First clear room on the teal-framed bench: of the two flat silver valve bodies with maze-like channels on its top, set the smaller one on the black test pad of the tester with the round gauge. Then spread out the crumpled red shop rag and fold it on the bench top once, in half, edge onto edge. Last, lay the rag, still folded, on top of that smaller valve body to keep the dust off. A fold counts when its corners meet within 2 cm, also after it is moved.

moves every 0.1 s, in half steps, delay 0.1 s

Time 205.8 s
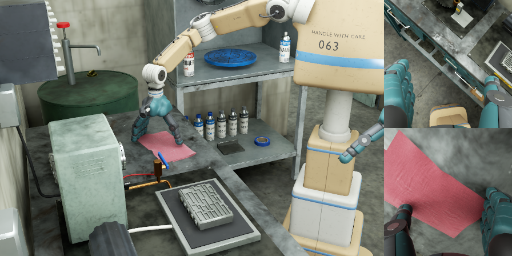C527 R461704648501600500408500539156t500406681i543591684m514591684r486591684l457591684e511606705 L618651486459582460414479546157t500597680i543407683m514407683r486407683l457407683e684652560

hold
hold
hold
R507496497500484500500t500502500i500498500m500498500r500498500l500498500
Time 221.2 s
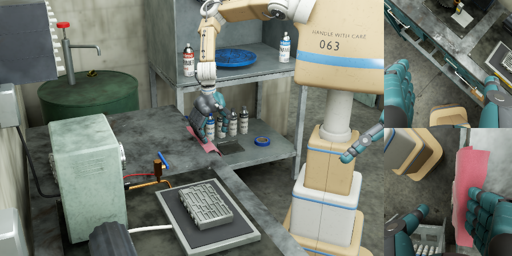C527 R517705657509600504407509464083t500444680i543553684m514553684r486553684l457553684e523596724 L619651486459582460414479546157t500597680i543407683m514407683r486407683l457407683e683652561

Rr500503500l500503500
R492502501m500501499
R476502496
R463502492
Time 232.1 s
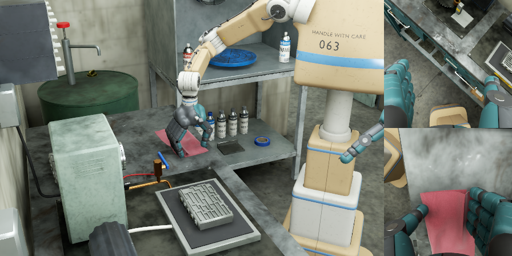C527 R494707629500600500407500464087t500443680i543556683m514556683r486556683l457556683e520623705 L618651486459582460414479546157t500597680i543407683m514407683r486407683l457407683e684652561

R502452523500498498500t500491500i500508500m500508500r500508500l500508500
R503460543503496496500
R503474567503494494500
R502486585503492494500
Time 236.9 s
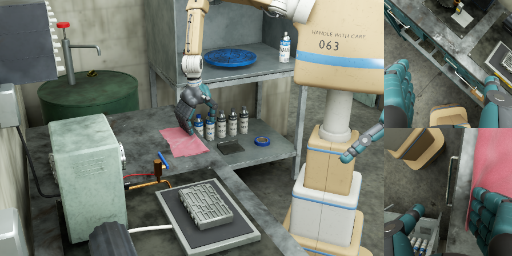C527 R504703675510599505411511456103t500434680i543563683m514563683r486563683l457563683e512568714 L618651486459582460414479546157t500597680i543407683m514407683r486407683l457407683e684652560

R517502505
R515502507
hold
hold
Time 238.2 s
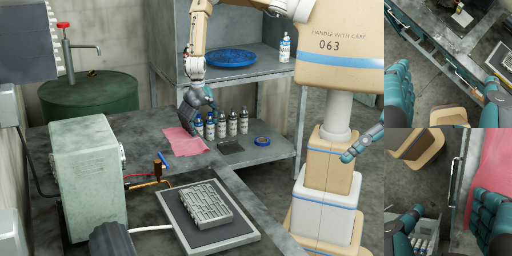C527 R507705675509599505411510456103t500434680i543563683m514563683r486563683l457563683e515572718 L619651486459582460414479546157t500597680i543407683m514407683r486407683l457407683e684652560

hold
R504500503
hold
hold
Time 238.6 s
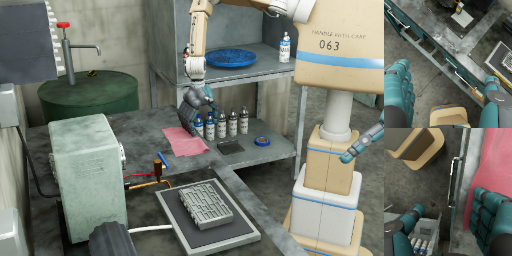C527 R507705675508600505410510456103t500434680i543563683m514563683r486563683l457563683e515572718 L619651486459582460414479546157t500597680i543407683m514407683r486407683l457407683e684652560

hold
hold
R496484499
R493474493r500500501
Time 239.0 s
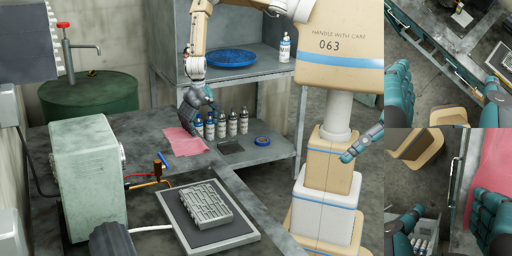C527 R507705675508600505410509456103t500434680i543563683m514563683r486563683l457563683e515572719 L618651486459582460414479546157t500597680i543407683m514407683r486407683l457407683e684652560

R494474477501502496500r500500501
R500480462r500500501
R504484450498504498500r500499500
R505486444r500500499
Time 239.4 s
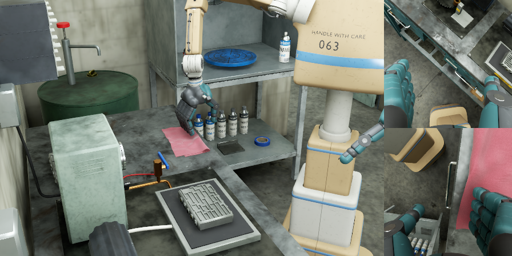C527 R505701669510599505410511458103t500434680i543563684m514563684r486563684l457563684e511567712 L618651486459582460414479546157t500597680i543407683m514407683r486407683l457407683e684652560

R508488442500504500500r500501500
R508490441r500501500
R512494441500502498500r500501500
R514496441r500501500
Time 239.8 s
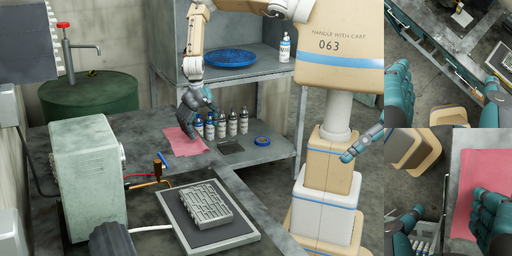C527 R506700656511599505409512460102t500434680i543563683m514563683r486563683l457563683e513579715 L619651486459582460414479546157t500597680i543407683m514407683r486407683l457407683e684652560

R518498442498500500500r500501500
R519500444r500501500
R518500454r500501500
R514498464r500501500
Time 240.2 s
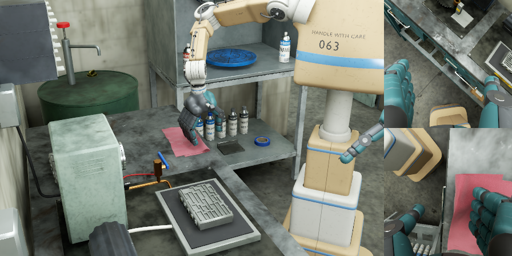C527 R509700644512599504409512460102t500434680i543563683m514563683r486563683l457563683e516599716 L618651486459582460414479546157t500597680i543407683m514407683r486407683l457407683e684652560

R509498481r500501500
R505498495r500501500
Rr500501500
Rr500501500
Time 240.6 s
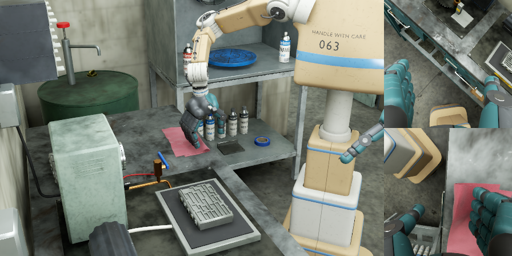C527 R510700640512599504409512460102t500434680i543563683m514563683r486563683l457563683e518608714 L618651486459582460414479546157t500597680i543407683m514407683r486407683l457407683e684652560

Rr500501500
Rr500501500
Rr500501500
R502498502r500501500
Rr500501500
Rr500501500
Rr500501500
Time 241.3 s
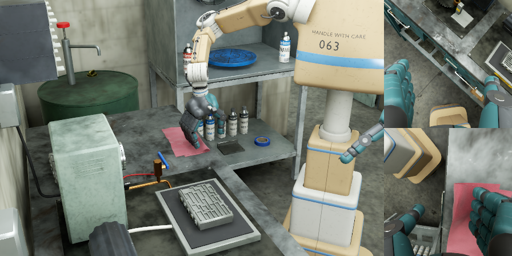C527 R510701640512599504409512460102t500434680i543563683m514563683r486563683l457563683e518608714 L618651486459582460414479546157t500597680i543407683m514407683r486407683l457407683e684652560

Rr500501500
R506500501500506500500r500501500
R514508500502520502500r500501500
R518510499502526502500r500501500
R518508499500520502500r500501500
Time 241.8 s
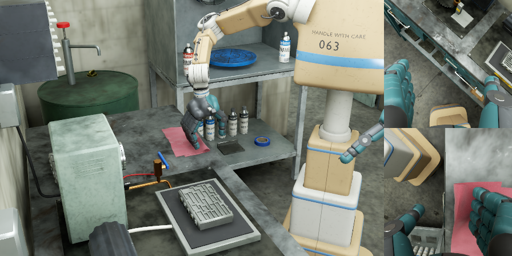C527 R512702640511599504406512468102t500434680i543563683m514563683r486563683l457563683e520610714 L618651486459582460414479546157t500597680i543407683m514407683r486407683l457407683e684652560

R518504503500512502500r500501500
R517500507r500501500
R517498507500500500500r500501500
R517498509r500501500
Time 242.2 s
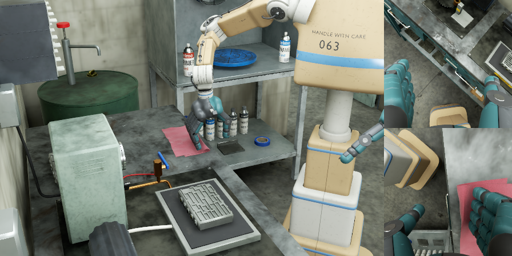C527 R515703641510599503404511476102t500434680i543563683m514563683r486563683l457563683e522613716 L619651486459582460414479546157t500597680i543407683m514407683r486407683l457407683e684652560

R519496509500498500500r500501500
R519496509500496500500r500501500
R517496509500494500500r500501500
R514496511500490500500r500501500
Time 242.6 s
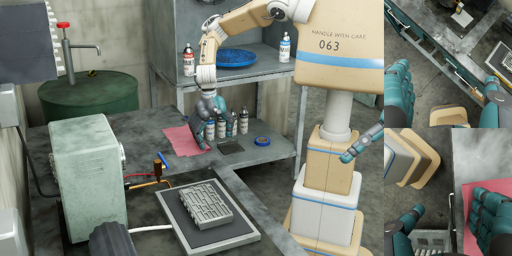C527 R518704642510599503404511474102t500434680i543563683m514563683r486563683l457563683e524613717 L618651486459582460414479546157t500597680i543407683m514407683r486407683l457407683e684652560

R514496513500488500500r500501500
R514496514500488500500r500501500
R512496510500490500500r500501500
R507496505r500501500
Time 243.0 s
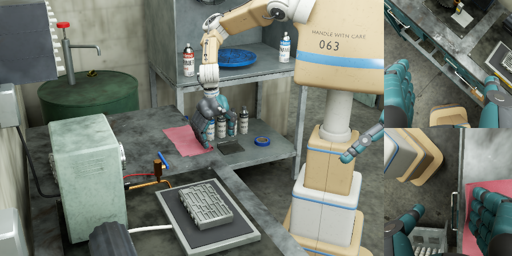C527 R520703645510599504407511466102t500434680i543563683m514563683r486563683l457563683e525612719 L618651486459582460414479546157t500597680i543407683m514407683r486407683l457407683e684652560

Rr500501500
Rr500501500
Rr500501500
R500488502r500501500
R498470502r500501500
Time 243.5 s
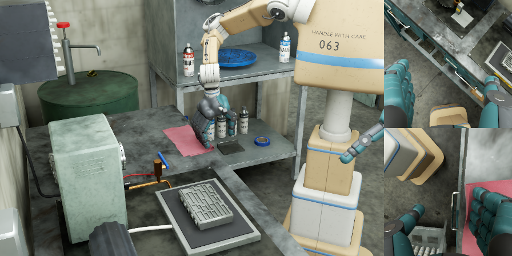C527 R521703645510599504407511465102t500434680i543563683m514563683r486563683l457563683e525612719 L618651486459582460414479546157t500597680i543407683m514407683r486407683l457407683e684652560

R494466499500512500500r500501500
R490476498500532500500r500501500
R484488497498548500500r500501500
R478492498498554500500r500501500
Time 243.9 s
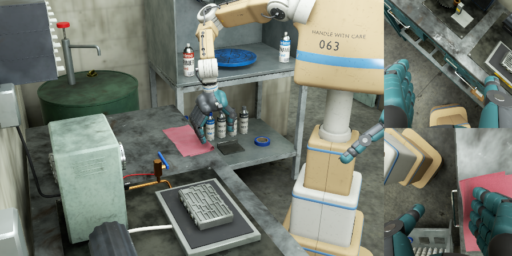C527 R518698644511599502402511484102t500434680i543563683m514563683r486563683l457563683e518599718 L618651486459582460414479546157t500597680i543407683m514407683r486407683l457407683e684652560

R474492498498558500500r500501500
R472492497498556500500r500501500
R471494501500556500500r500501500
R469496503500558500500r500501500
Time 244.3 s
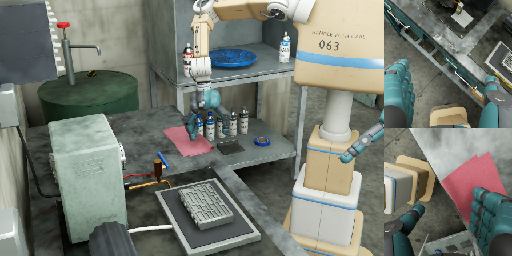C527 R512698644511599497404511527102t500434680i543563683m514563683r486563683l457563683e514590716 L618651486459582460414479546157t500597680i543407683m514407683r486407683l457407683e684652560

R469498503498558500500r500501500
R467498505498556502500r500501500
R466498507500556502500r500501500
R464498506500556500500r500501500
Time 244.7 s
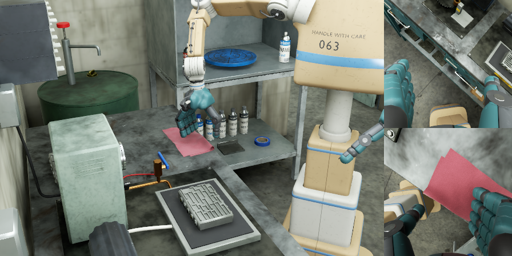C527 R505698644509599493421511560102t500434680i543563683m514563683r486563683l457563683e513586715 L618651486459582460414479546157t500597680i543407683m514407683r486407683l457407683e684652560

R464500506498556500500r500501500
R464500508500556502500r500501500
R470502507500546502500r500501500
R479504505500534502500r500501500
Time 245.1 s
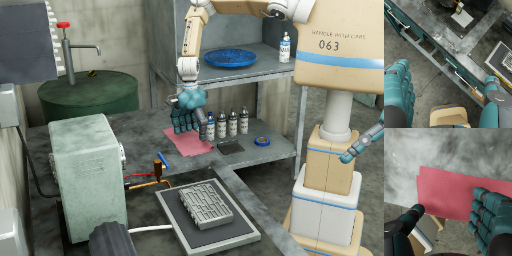C527 R497699645506599490452511587102t500434680i543563683m514563683r486563683l457563683e512583714 L618651486459582460414479546157t500597680i543407683m514407683r486407683l457407683e684652560

R489512502500522500500r500501500
R498522502500510500500r500501500
R502522502r500501500
Rr500501500
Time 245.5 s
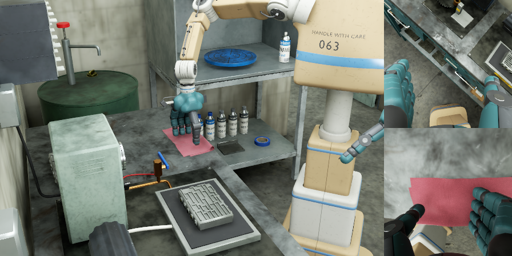C527 R494703645505599489465512593102t500434680i543563683m514563683r486563683l457563683e514590716 L618651486459582460414479546157t500597680i543407683m514407683r486407683l457407683e684652560

Rr500501500
Rr500501500
Rr500501500
Rr500501500
Rr500501500
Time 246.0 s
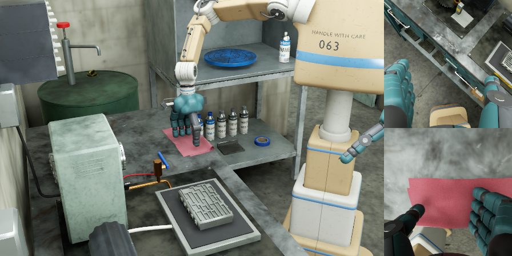C527 R494704645504599489465511593102t500434680i543563683m514563683r486563683l457563683e516593717 L619651486459582460414479546157t500597680i543407683m514407683r486407683l457407683e684652560

R502500502r500501500
R502502502r500501500
R504502501r500501500
R504502501500496500500r500501500
R502502498500484500500
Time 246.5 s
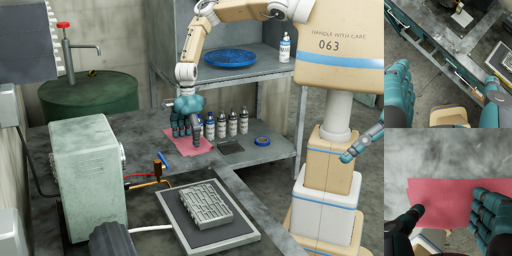C527 R494705645504599490464511593102t500434680i543563683m514563683r486563683l457563683e516595717 L618651486459582460414479546157t500597680i543407683m514407683r486407683l457407683e684652560

R501502496498474502500
R501502496498468502500
R500502498498466500500
R500502498498466500500
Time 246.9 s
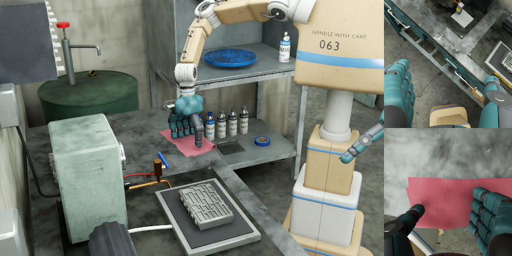C527 R494705645505599491450510586103t500434680i543563683m514563683r486563683l457563683e516597717 L619651486459582460414479546157t500597680i543407683m514407683r486407683l457407683e684652560

R500500498496466499500l500500501
R500502500496466499500l500500501
R498502500496466497500l500500501
R498502502496468497500l500500501
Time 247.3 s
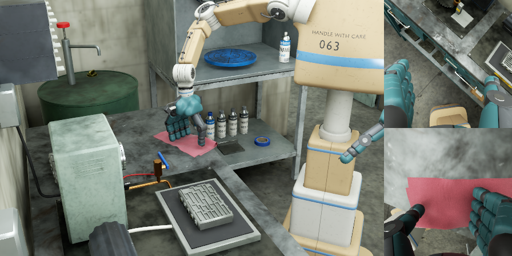C527 R494705644507600493428510569103t500434680i543563683m514563683r486563683l457563683e516600715 L618651486459582460414479546157t500597680i543407683m514407683r486407683l457407683e684652560

R498502502496468499500l500500501
R496502501498466500500l500500501
R497502504498466498500l500500501
R505500507496466497500l500500501
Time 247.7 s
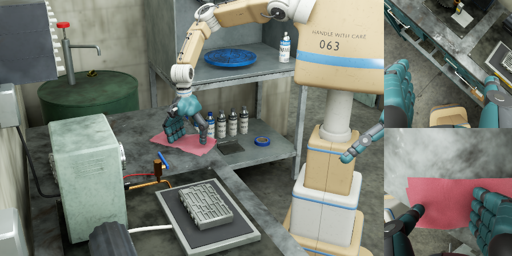C527 R493705645509600495415510552103t500434680i543563683m514563683r486563683l457563683e516601715 L619651486459582460414479546157t500597680i543407683m514407683r486407683l457407683e683652560

R512502510496466497500l500500501
R516502511498466498500l500499500
R516502511498466498500l500499500
R516502513498468498500r500499500
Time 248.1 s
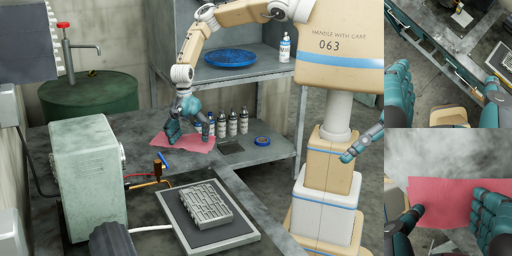C527 R494705646509600497405510530103t500434680i543563684m514563684r486563684l457563684e516601715 L618651486459582460414479546157t500597680i543407683m514407683r486407683l457407683e684652560

R514502513499468496500
R512502512499466496500
R512502512499466496500
R510502512499466496500
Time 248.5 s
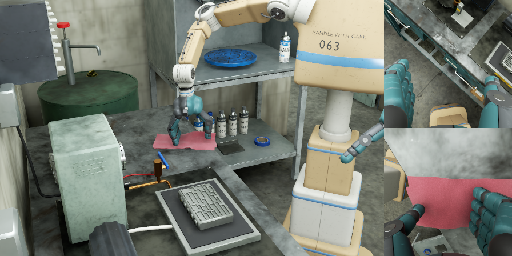C527 R496705648510600500401510506103t500434680i543563683m514563683r486563683l457563683e516600716 L619651486459582460414479546157t500597680i543407683m514407683r486407683l457407683e684652560

R510500514499466496500
R508502513501468496500
R514502514501470496500
R530502515499480496500
